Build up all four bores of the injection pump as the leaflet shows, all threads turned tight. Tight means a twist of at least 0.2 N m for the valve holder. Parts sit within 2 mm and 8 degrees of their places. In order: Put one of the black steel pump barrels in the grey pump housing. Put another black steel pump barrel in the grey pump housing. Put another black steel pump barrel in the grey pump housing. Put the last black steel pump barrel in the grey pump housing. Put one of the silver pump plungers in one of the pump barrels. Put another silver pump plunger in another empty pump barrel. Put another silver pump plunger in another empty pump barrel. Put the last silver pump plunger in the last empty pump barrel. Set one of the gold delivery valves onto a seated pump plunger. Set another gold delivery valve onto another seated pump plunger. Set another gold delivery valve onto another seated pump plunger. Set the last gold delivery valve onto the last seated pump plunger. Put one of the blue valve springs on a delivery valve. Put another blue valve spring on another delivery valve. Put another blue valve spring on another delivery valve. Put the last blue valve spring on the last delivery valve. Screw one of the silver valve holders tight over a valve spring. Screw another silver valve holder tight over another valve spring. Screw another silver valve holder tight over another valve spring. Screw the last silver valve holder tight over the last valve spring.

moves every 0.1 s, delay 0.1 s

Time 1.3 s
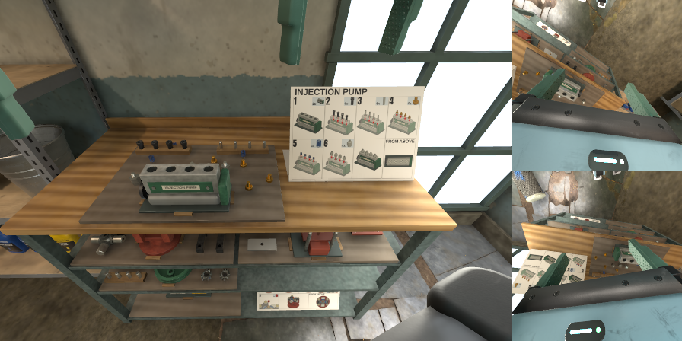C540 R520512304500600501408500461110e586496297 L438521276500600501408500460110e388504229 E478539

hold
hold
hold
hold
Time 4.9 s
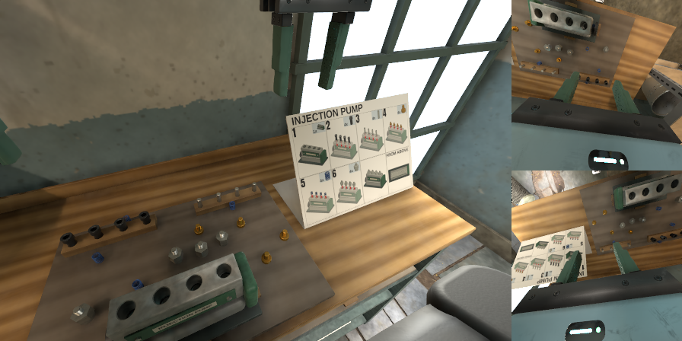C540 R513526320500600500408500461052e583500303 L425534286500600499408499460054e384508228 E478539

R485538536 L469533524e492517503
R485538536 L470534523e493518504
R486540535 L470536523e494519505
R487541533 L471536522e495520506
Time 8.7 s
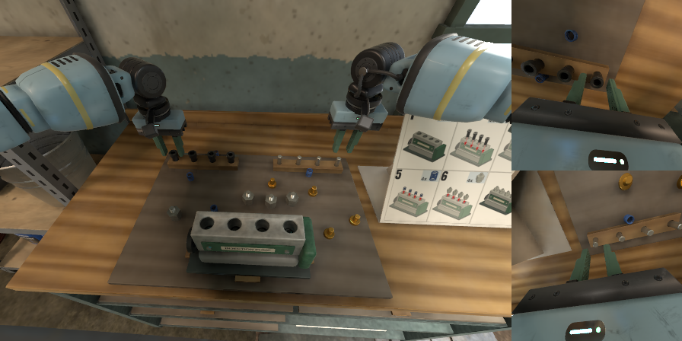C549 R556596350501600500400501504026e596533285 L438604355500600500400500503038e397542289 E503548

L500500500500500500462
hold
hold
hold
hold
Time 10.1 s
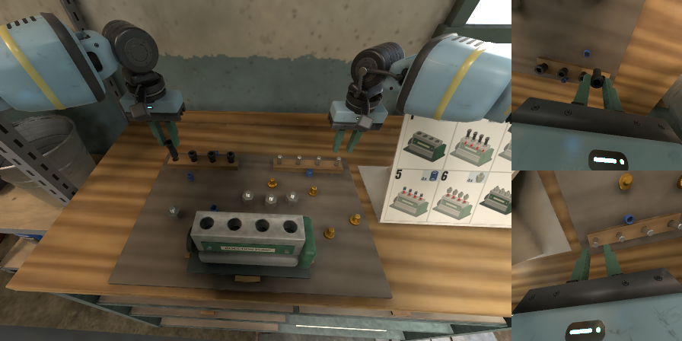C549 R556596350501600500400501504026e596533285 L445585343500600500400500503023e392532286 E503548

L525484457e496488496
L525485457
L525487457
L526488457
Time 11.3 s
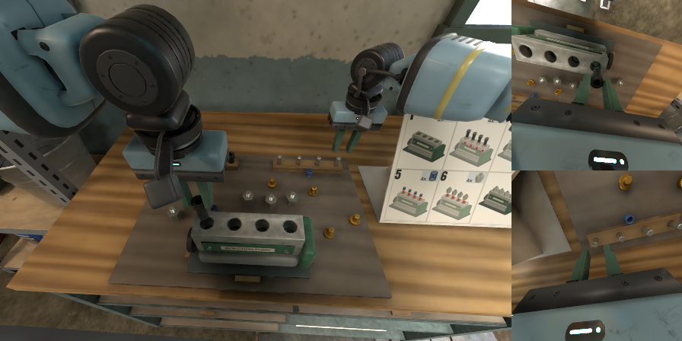C549 R556596351501600500400501504026e595533285 L475572292500600500400500503023e398520287 E503548

hold
hold
L500505500
L501510500
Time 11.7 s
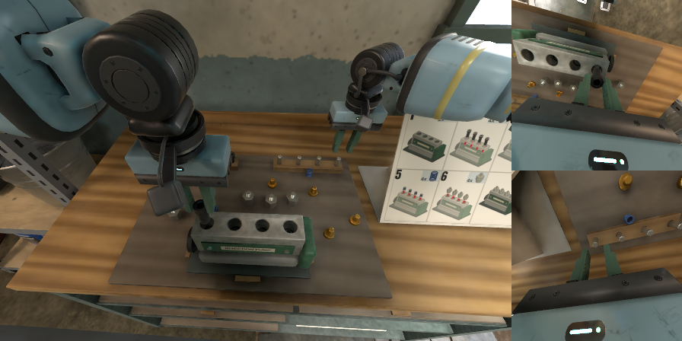C549 R556596350501600500400501504026e595533285 L476574291500600499400500503023e398521287 E503548

L501514500
L500517500
L500518500
L500517500
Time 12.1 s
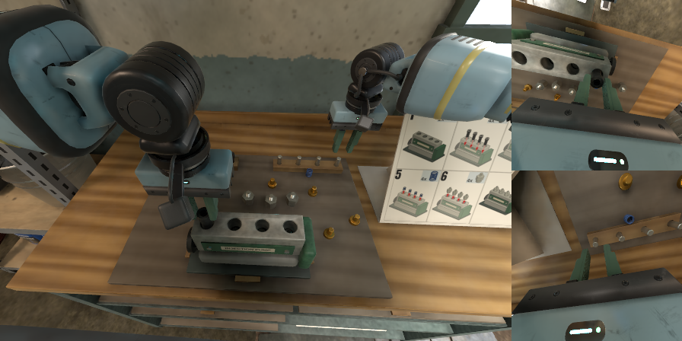C549 R556596350501600500400501504026e595533285 L476580291500600499400500503023e399524288 E503548

L500514500
L500510500
L500506500
hold
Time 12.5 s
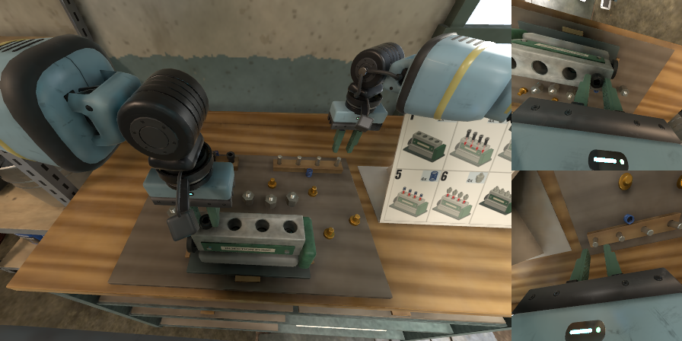C549 R556596350501600500400501504026e595533285 L476585291499600500400499503023e399527288 E503548

hold
hold
L501500499500500500510
hold
hold
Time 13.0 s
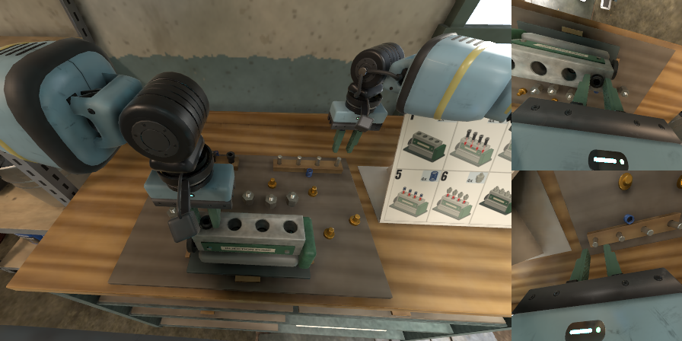C549 R556596350501600500400501504026e596533285 L476586291499600500400500503033e399527289 E503548

hold
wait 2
L495493512500500500505
L491488525e493495495
L486491538e489496494
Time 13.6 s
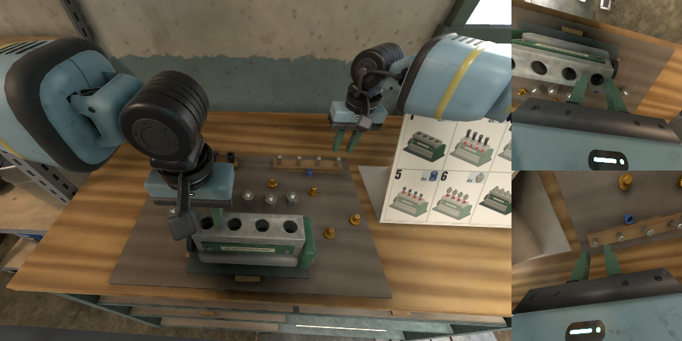C549 R556596350501600500400501504026e595533285 L475585293499600500400500503033e398527288 E503548

L482497547
L480501552
L481505552
L481507552
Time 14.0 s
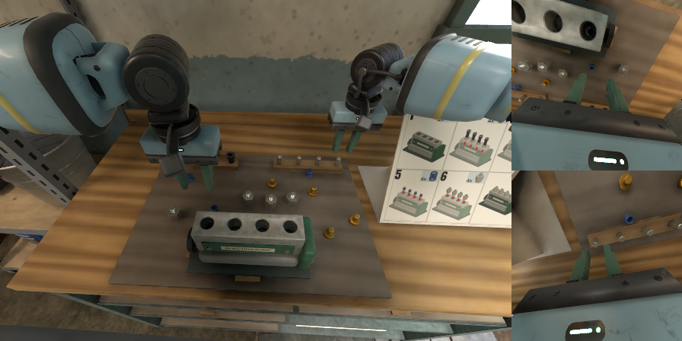C549 R556596351501600500400501504026e595533285 L468582312500600499400500503038e395528287 E503548

L481509552e505507504
L482512552e510505506
L482514551501499500500
L482517550
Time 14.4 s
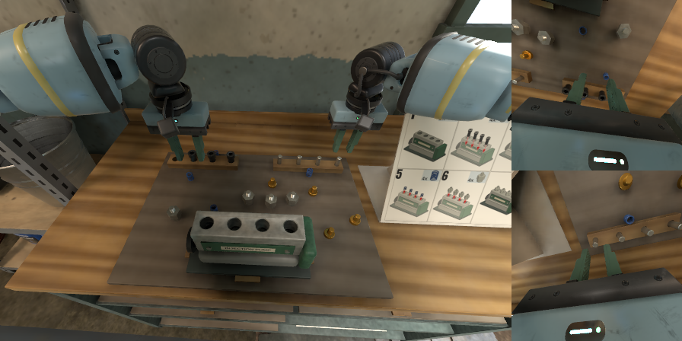C549 R556596350501600500400501504026e596533285 L459586334500600498400500503038e397531288 E503548

L484523545
L489525533
L494525519
L498516507
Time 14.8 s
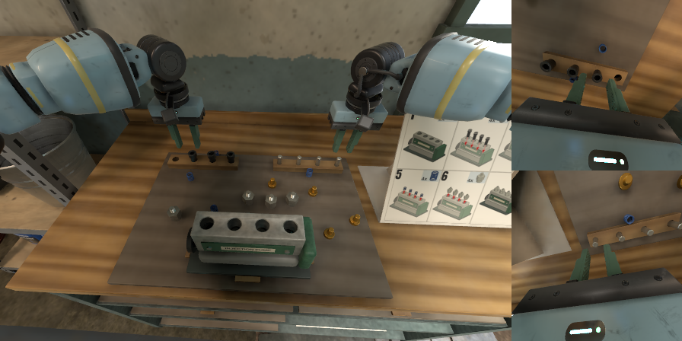C549 R556596350501600500400501504026e596533285 L452595352500600498400500502038e404537292 E503548

hold
L501500500
hold
L500501501
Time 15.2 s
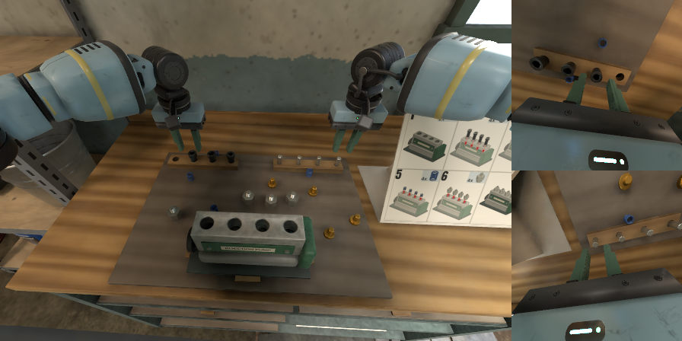C549 R556596350501600500400501504026e596533285 L451599354500600499400500502038e405539293 E503548

L501506500
L501511499
L501512500
L500510500
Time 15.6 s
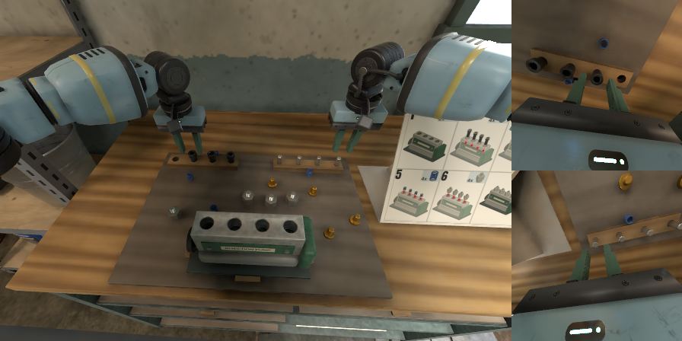C549 R556596350501600500400501504026e596533285 L451602354500600499400500502038e405540293 E503548

L500506500
hold
hold
L500500500500500500462
hold
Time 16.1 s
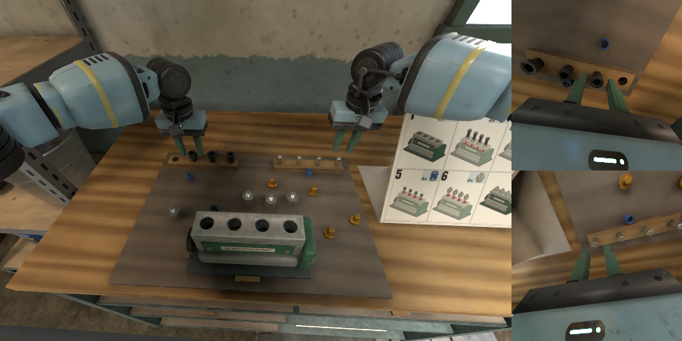C549 R556596350501600500400501504026e596533285 L451604354500600499400500502038e405542293 E503548

hold
hold
hold
hold
L500487500e500490500
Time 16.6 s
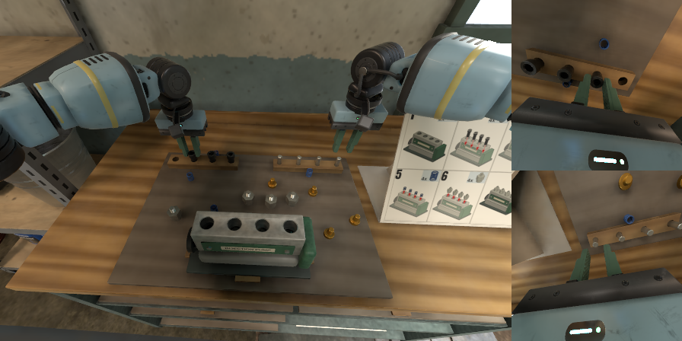C549 R556596350501600500400501504026e596533285 L451604354500600499400500502023e405542293 E503548

L501473498e499482499
L505463491
L511461482
L516465472
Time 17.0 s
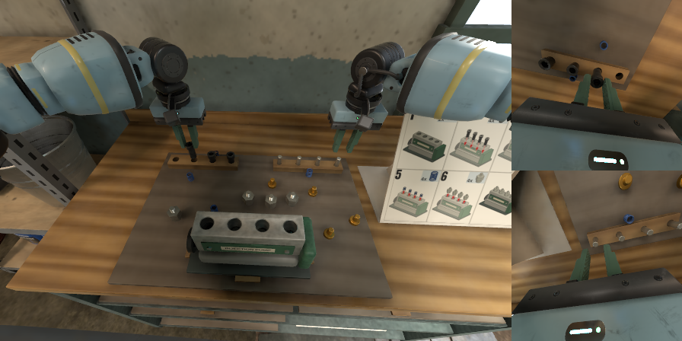C549 R556596350501600500400501504026e596533285 L453592352500600500400500502023e404536292 E503548

L520471464
L522477460
L523481458e496485496
L524484457
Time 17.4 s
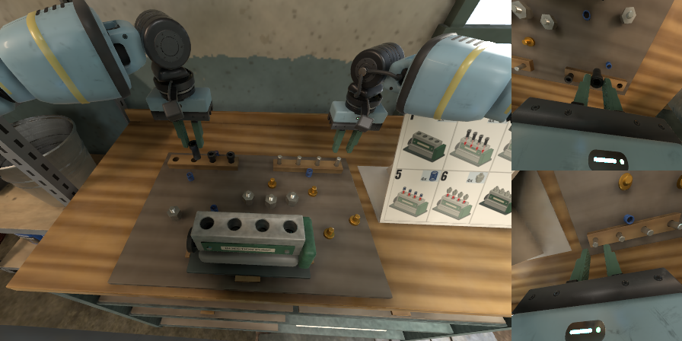C549 R556596350501600500400501504026e595533285 L462581336500600500400500502023e400530290 E503548

L525486456
L525487456
L525489456
L525491456e510487501
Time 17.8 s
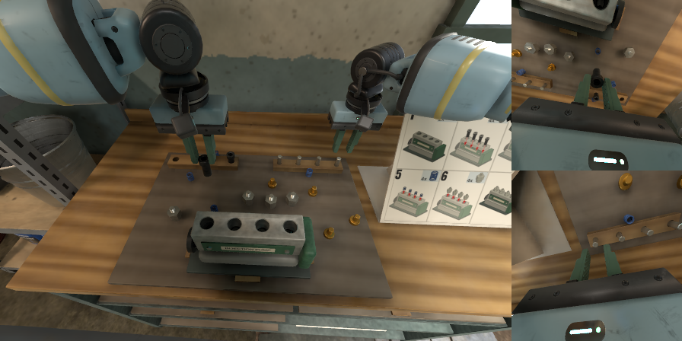C549 R556596350501600500400501504026e595533285 L473574317500600500400500502023e400525289 E503548

L525493456
L525494456
L523497459
L518502468
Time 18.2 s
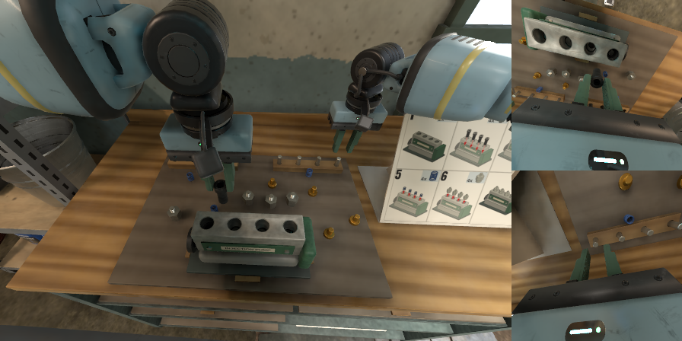C549 R556596350501600500400501504026e595533285 L484572299500600500400500502023e406520290 E503548

L512506479
L505504490
L501501497
L500500500
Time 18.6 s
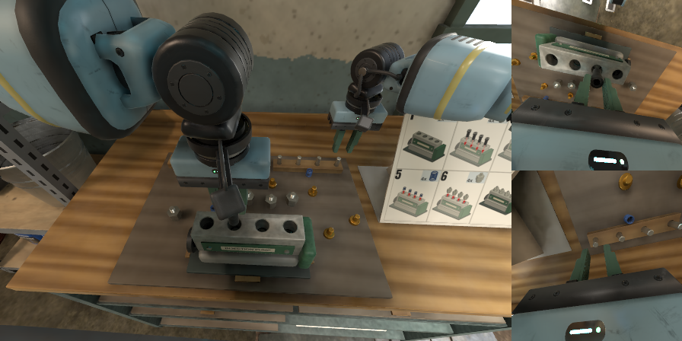C549 R556596350501600500400501504026e595533285 L488573291500600500400500502023e411519291 E503548

hold
L500501501
L500505501
L500509500
L500513500
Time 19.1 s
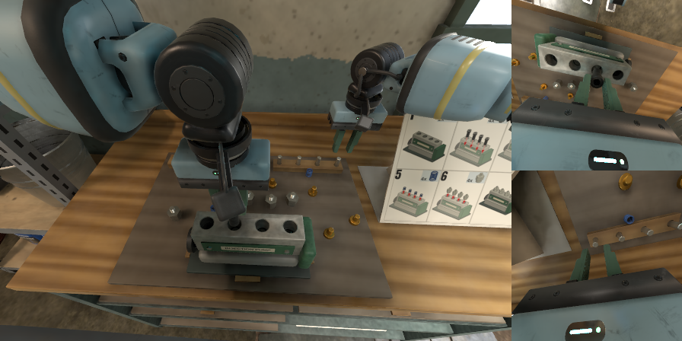C549 R556596350501600500400501504026e595533285 L488575291500600500400500502023e411520292 E503548

L500516500e500504501
L500517500e501504501
L500516499e500507502
L500513499
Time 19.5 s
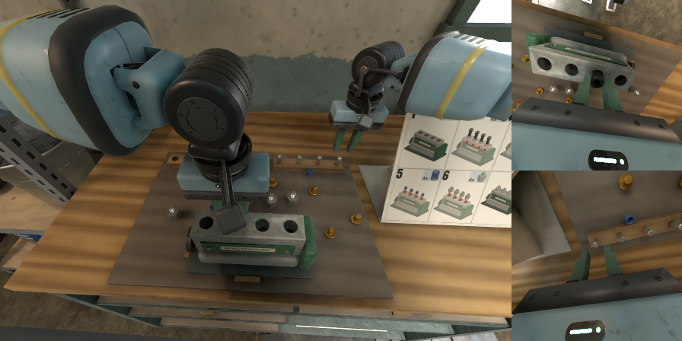C549 R556595350501600500400501504026e596532285 L488581291500600500400500502023e411521292 E503548

L500510500
L500506500
hold
L500500500
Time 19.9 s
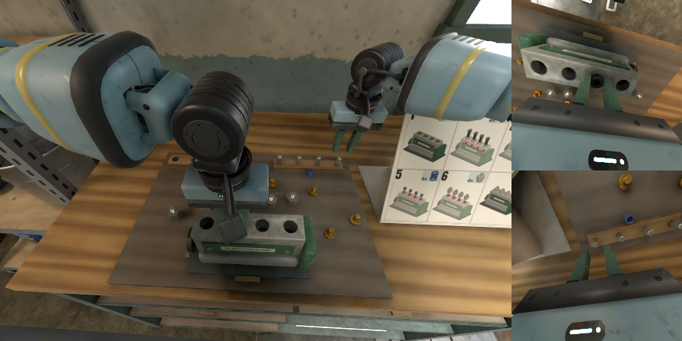C549 R556596350501600500400501504026e596533285 L488585291500600500400500502023e411524293 E503548

hold
L500500500500500500510
hold
hold
hold
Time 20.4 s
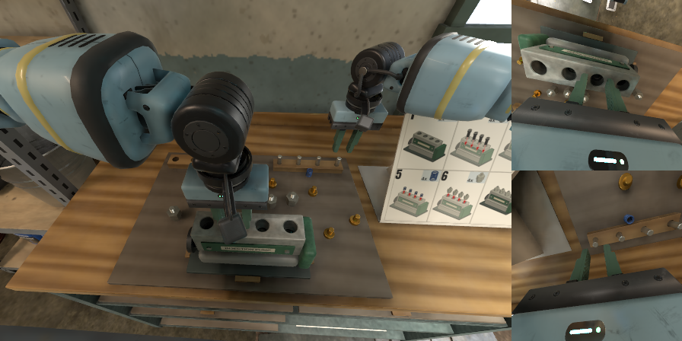C549 R556596350501600500400501504026e596533285 L488585291500600500400500502033e411524293 E503548

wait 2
L496494511500500500505
L492489524
L487491538
L484498547
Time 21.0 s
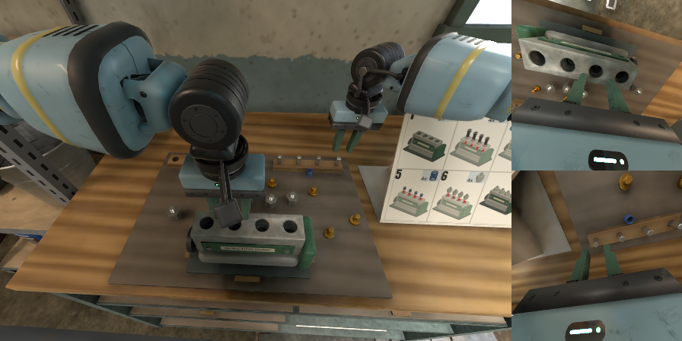C549 R556596350501600500400501504026e595533285 L486583296500600500400500502038e409524292 E503548

L482504552
L482507552e496507500
L482508551e500505501
L482509551e502508502
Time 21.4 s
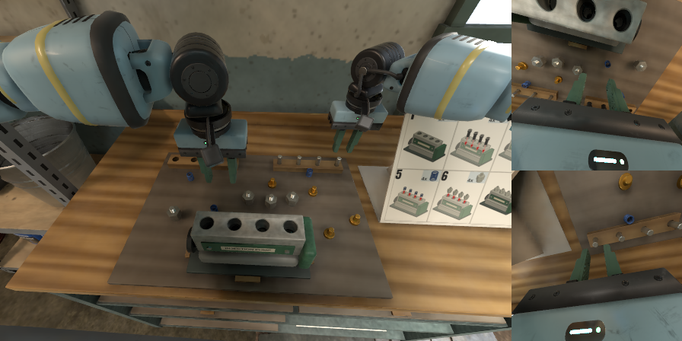C549 R556596350501600500400501504026e596533285 L479583317500600499400500502038e406527292 E503548

L482512551e506511504
L483514551e510511505
L484518549e514512506
L485520545e516513506
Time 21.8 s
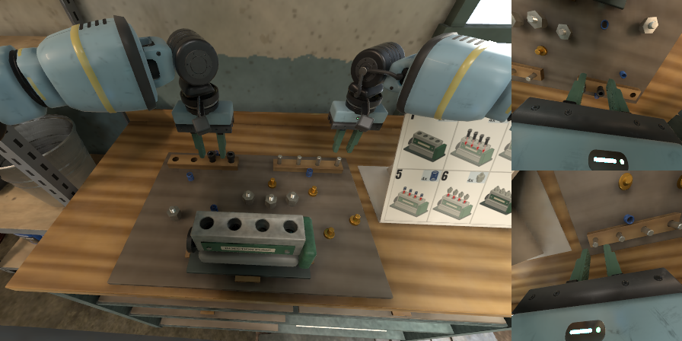C549 R556596350501600500400501504026e596532285 L470589341500600499400500502038e410533294 E503548

L489523533e514514505
L494523519
L498515508
hold
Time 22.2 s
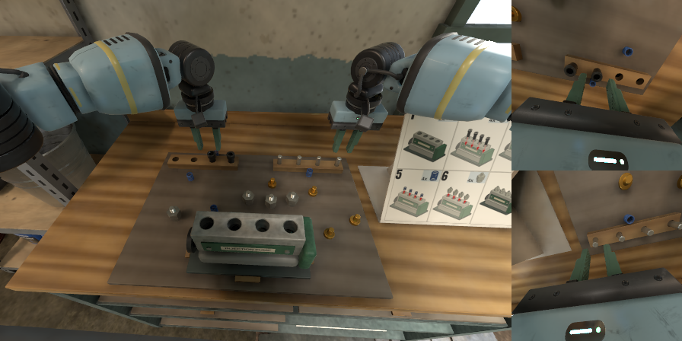C549 R556596350501600500400501504026e596533285 L465597353500600499400500502038e414537295 E503548

hold
hold
L501506500
L501512500
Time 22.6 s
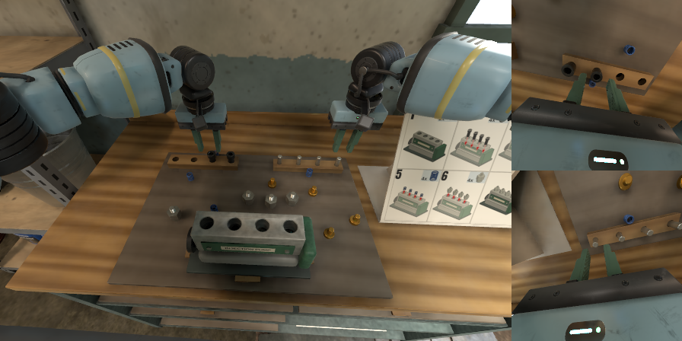C549 R556595350501600500400501504026e596533285 L465599354500600499400500502038e414538296 E503548

L501514500
L500510500
hold
hold
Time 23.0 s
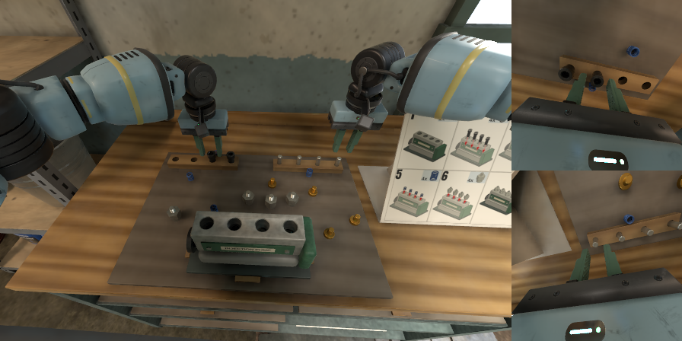C549 R556596350501600500400501504026e596533285 L465603354500600499400500502038e414541296 E503548

L500500500500500500462
hold
hold
hold
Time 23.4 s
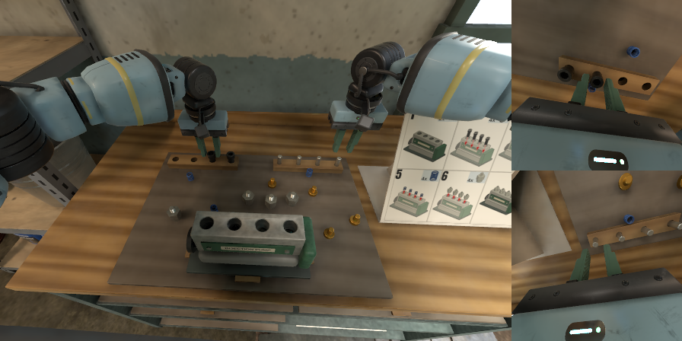C549 R556596350501600500400501504026e596533285 L465604354500600499400500502023e414541296 E503548

hold
hold
L500488500
L501474499
L505463492e497479498
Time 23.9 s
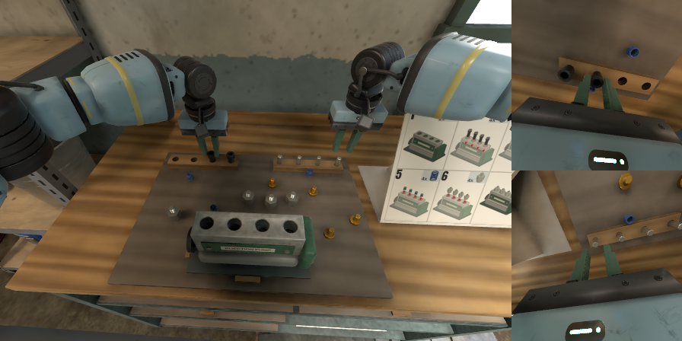C549 R556596350501600500400501504026e596533285 L465602353500600499400500502023e414540296 E503548

L510460482e494476496
L515464472e492478495
L519471464500500500500
L521477460
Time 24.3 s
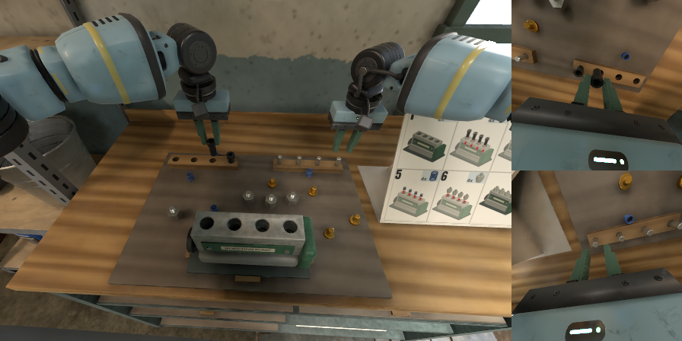C549 R556596350501600500400501504026e595533285 L469586347500600500400500502023e412531294 E503548

L522481458
L523484457
L524486457e505487498
L524487456e508485499
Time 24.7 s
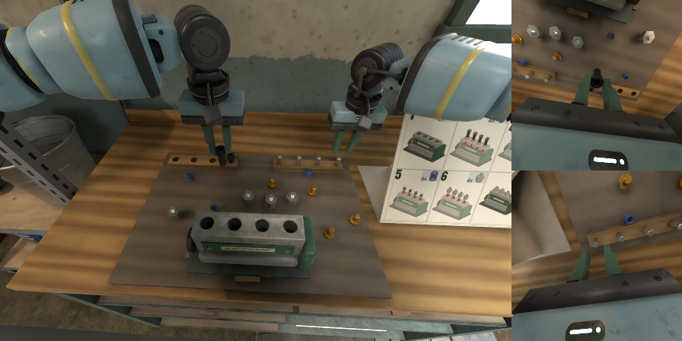C549 R556596350501600500400501504026e595533285 L479578329500600500400500502023e410526293 E503548

L524489456
L524490456
L524493456
L524494456e519490501
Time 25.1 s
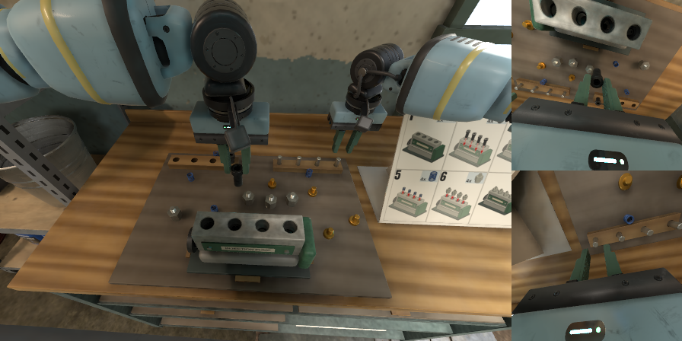C549 R556596351501600500400501504026e595533285 L490574310500600500400500502023e414521293 E503548

L522496458e521488500
L517501468
L511505480
L505506490
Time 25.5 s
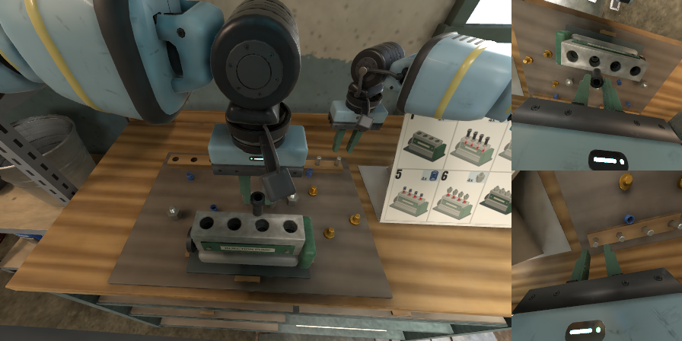C549 R556595350501600500400501504026e595533285 L499571293500600501400500502023e422516293 E503548

hold
hold
hold
L500505500
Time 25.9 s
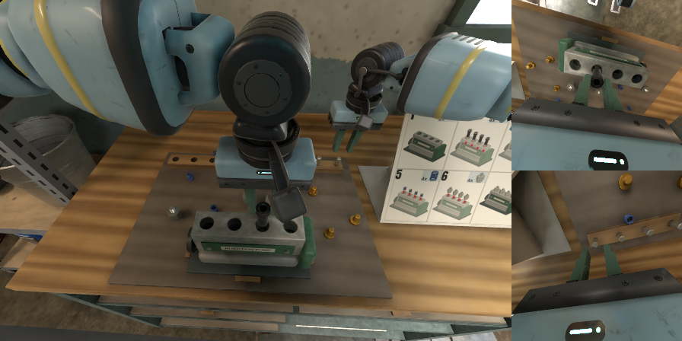C549 R556596350501600500400501504026e596533285 L501573290500600500400500502023e423517294 E503548

L500510499
L500514499
L500516500
L500517500
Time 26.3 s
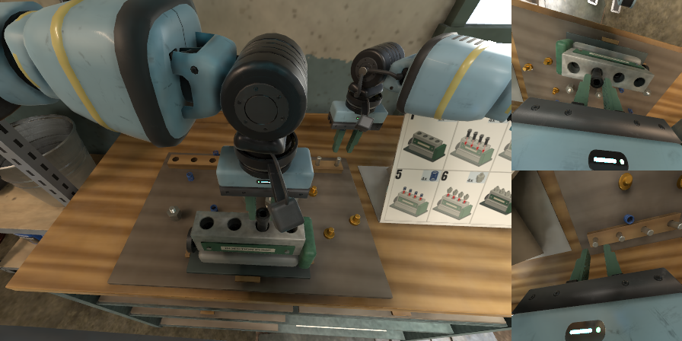C549 R556596350501600500400501504026e596533285 L501578290500600500400500502023e423519294 E503548

L500517500
L500514500
L500511500
hold
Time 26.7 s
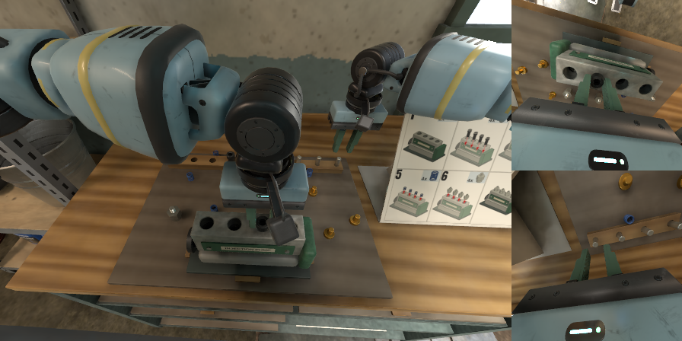C549 R556596350501600500400501504026e596533285 L501584290500600500400500502023e424523295 E503548

hold
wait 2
L500500500500500500510
hold
hold
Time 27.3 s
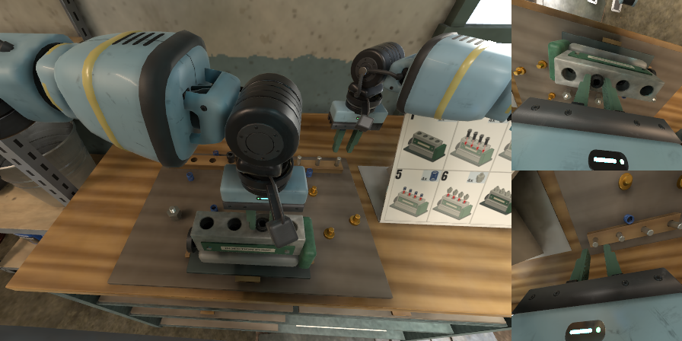C549 R556596350501600500400501504026e596533285 L501585290500600500400500502024e424524296 E503548

hold
hold
hold
L497493511500500500505
L492488524
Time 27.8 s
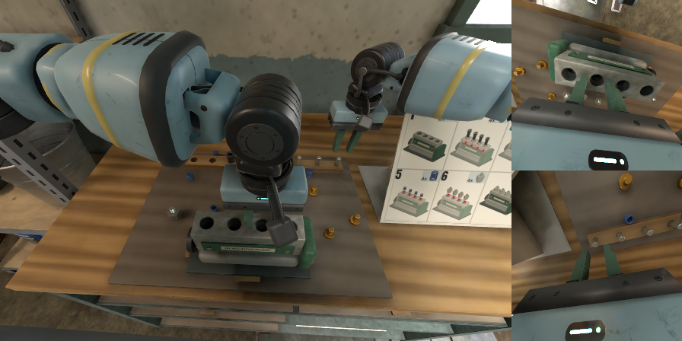C549 R556596350501600500400501504026e596533285 L501585290500600500400500502035e424524296 E503548

L487490538e486497497
L485497547e487501498
L483502552e490507500
L483505553e494509501
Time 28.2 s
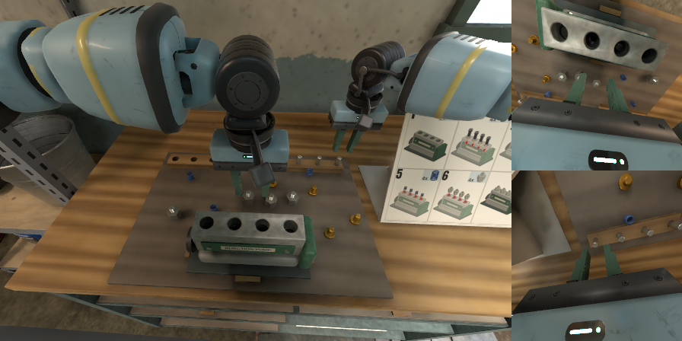C549 R556595350501600500400501504026e596533285 L495581308500600500400500502038e419523295 E503548

L483508552e497509501
L483510552
L483511552
L484514550
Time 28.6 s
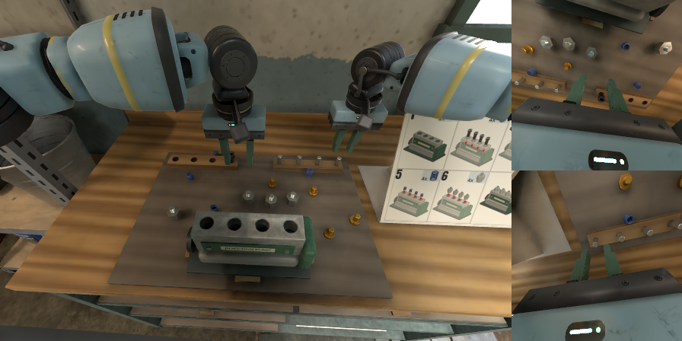C549 R556595350501600500400501504026e596533285 L486586333500600499400500502038e418529296 E503548

L484519549
L485523545e517514505
L490525532
L495523518
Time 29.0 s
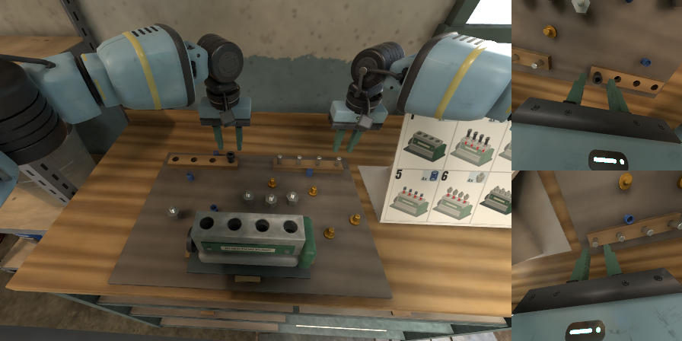C549 R556596350501600500400501504026e596533285 L479593350500600499400500502038e423534297 E503548

L499516507
hold
hold
hold
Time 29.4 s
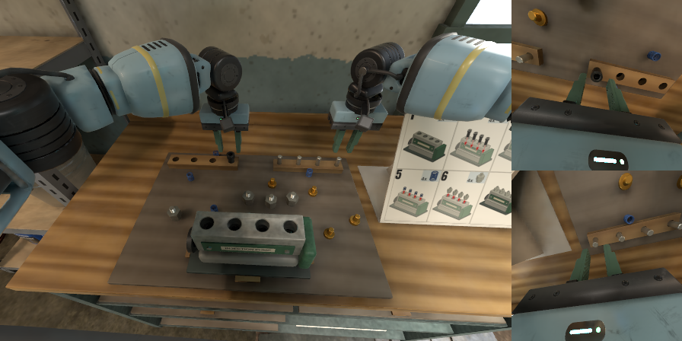C549 R556596350501600500400501504026e596533285 L479599353500600500400500502038e425538298 E503548

L500506500
L500512500
L500513500
L501509500
